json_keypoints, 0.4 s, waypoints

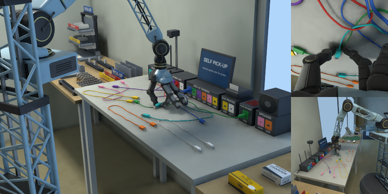R 633 -207 24, -6 1 -100, -2 -100 -1, 23, tips 0 -24 176, 30 125 157, 0 22 178, -30 123 159. Base. Camera -932 -1194 705, 78 53 -33, 55 -83 -4
{"arm": {"points": [640.9, -207.8, 143.5, 633.9, -185.3, 23.9, 632.9, -228.3, 23.6], "thumb": [0.0, -24.1, 175.7], "index": [30.3, 124.6, 157.1], "middle": [0.0, 22.2, 177.9], "ring": [-30.3, 123.0, 158.6]}, "base": [0.0, 0.0, 0.000]}

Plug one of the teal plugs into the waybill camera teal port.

{"arm": {"points": [640.7, -207.4, 141.2, 633.2, -196.5, 21.5, 632.8, -217.0, 21.4], "thumb": [0.0, -19.2, 175.7], "index": [30.3, 124.7, 157.3], "middle": [0.0, 14.8, 178.0], "ring": [-30.3, 125.1, 156.6]}}
